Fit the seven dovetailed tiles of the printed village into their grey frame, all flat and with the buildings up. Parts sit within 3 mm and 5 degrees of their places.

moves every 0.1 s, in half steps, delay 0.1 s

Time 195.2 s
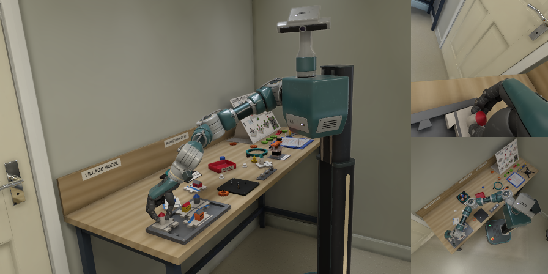C515 R453632515498600500402498483015t514532624i523560625m506563625r490543556l478541551e498578601

R503502501
R503504501
R502506499
R502506499
R502506499
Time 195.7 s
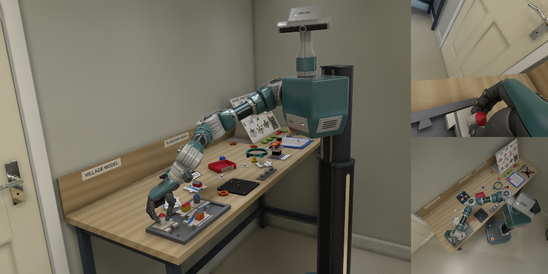C515 R453633515498600500402498483015t514532624i523560625m506563625r490543555l478541551e498579601

R503504501t501513496i499494498m500493497
Rt500504499i500498499m500497499
Rt500499500i500501500m500501500
Rt500499500i500501500m500501500
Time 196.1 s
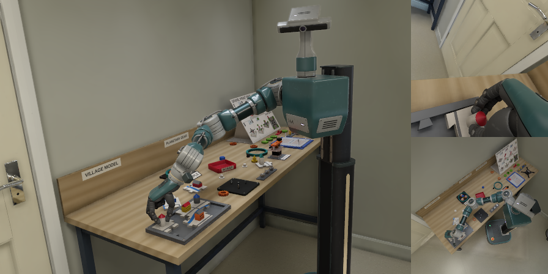C515 R453634515498600500402498483018t515530624i524561625m506564625r490543555l478541551e498579601

Rt500498500i500502500m500502500
R504500498t500498500i500502500m500502500
Rt500494500i500507500m500506500r500499501l500499501
Ri500507500m500505500r500499502l501497503
Rm500503500r500499505l500499504
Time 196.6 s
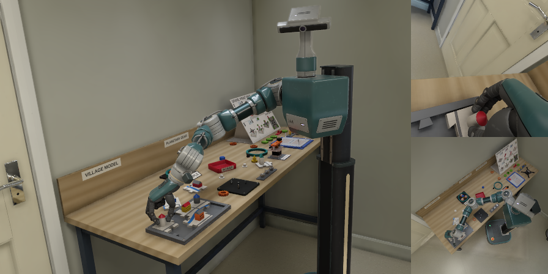C515 R453634515498600500402498483026t514526624i524566625m506568625r490542556l478541551e498579601

Rr500499504l500499503
Rr500499507l500500505
R502494499
R502484499r500499504l501500504
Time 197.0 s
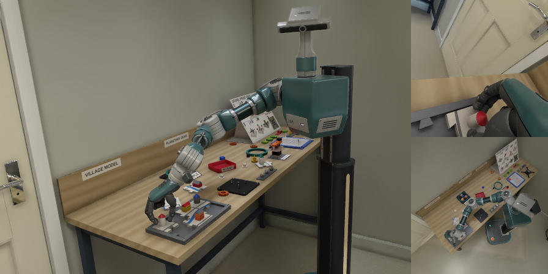C515 R453634515498600500402498483031t514524624i524570625m506570625r490541563l478539557e498579601

R499464507500498500500r500500502
R492446516500494500500t501497500i500503500m500503500e482470520
R480434532500488500500
R475438545500482500500
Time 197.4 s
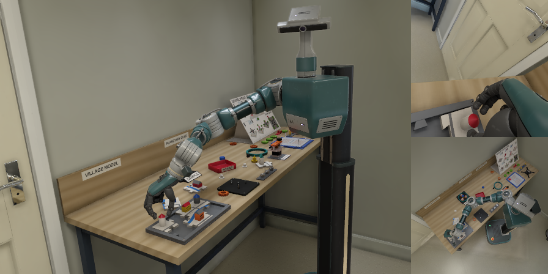C515 R452625517498600500402498479034t515522624i524571625m506571625r490540566l479539559e495574606

R471456551500480500500
R473476545500480500500
R482490531500486500500
R492496516500492500500
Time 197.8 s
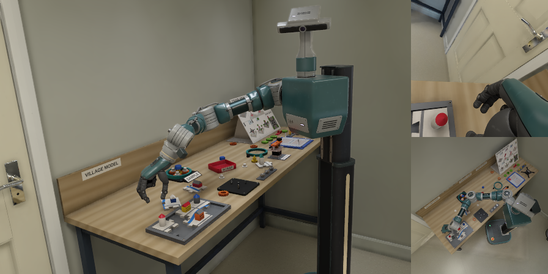C515 R446617527498600500406498466037t515521624i524573625m506573625r490540566l479539559e492571618

hold
hold
hold
hold
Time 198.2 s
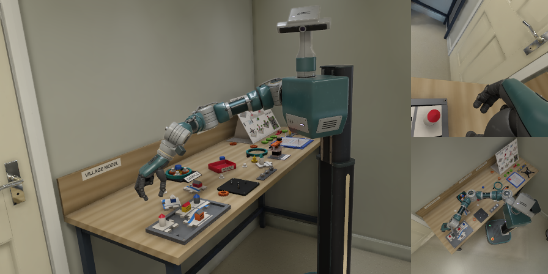C515 R445617528498600500407498464037t515521624i524573625m506573625r490540566l479539559e492571619

hold
B499506495
B497515486
B496528476
B494538467
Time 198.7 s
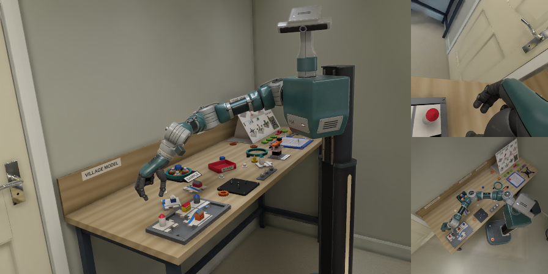C515 R445617530498600499405498467037t515521624i524573625m506573625r490540566l479539559e496571617

B493548459
B492556452
B492562447
B492565444
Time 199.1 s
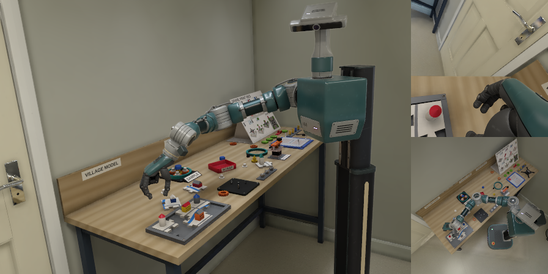C515 R450617531498600500402498481037t515521624i524573625m506573625r490540566l479539559e511571611

B492567442
B492567441
B493566443
B493562446
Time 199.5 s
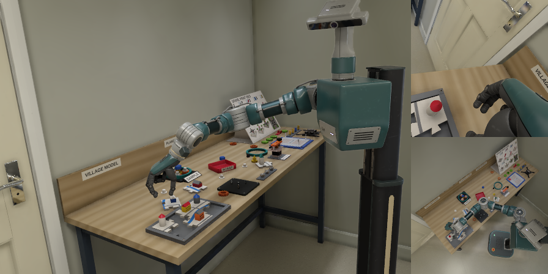C515 R454617532498600500400498498037t515521624i524573625m506573625r490540566l479539559e529571601

B493556451
B493548458
B494539466
B496529474
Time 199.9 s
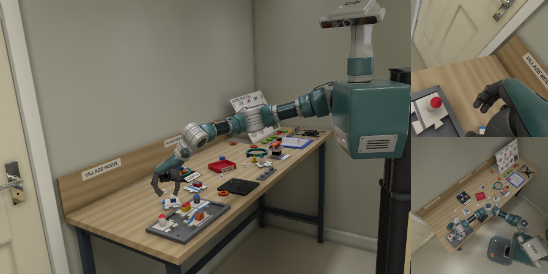C515 R457617533498600501400498509037t515521624i524573625m506573625r490540566l479539559e539572594

B497518483
B499507493
hold
hold
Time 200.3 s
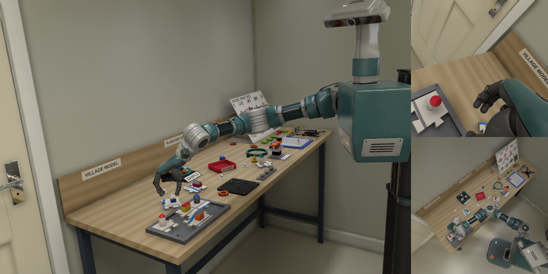C515 R458617533498600501401498513037t515521624i524573625m506573625r490540566l479539559e543572590

R502498506500498500500 B500501499
R503498512500494500500
R499498535500486500500
R498500564500478500500
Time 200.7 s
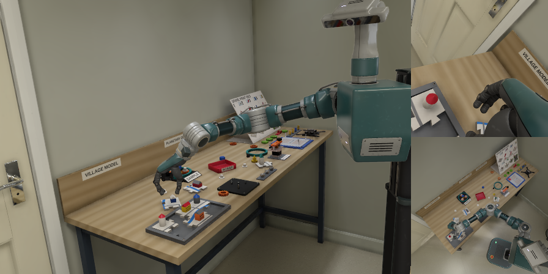C515 R458617537498600501400498509037t515521624i524573625m506573625r490540566l479539559e545571593

R495500595499470498500
R496504607499464498500
R496514601499466498500
R496526586499470498500e527502534
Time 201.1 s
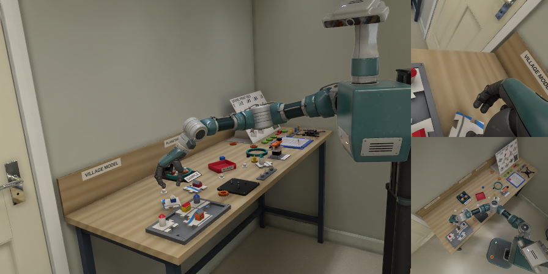C515 R457618556499600500401499488037t515521624i524573625m506573625r490540566l479539559e551571603

R498538555500480500500e516506517
R499542530500488500500
R502534510
R503520501
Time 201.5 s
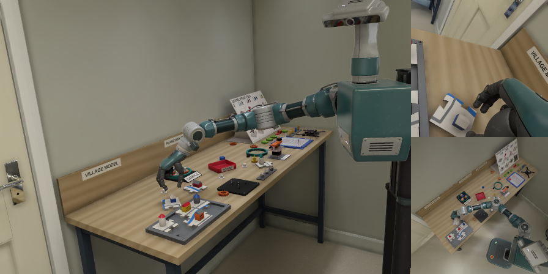C515 R456626567500600499403500475037t515521624i524573625m506573625r490540566l479539559e555572608

hold
hold
R501498497
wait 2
R502498495
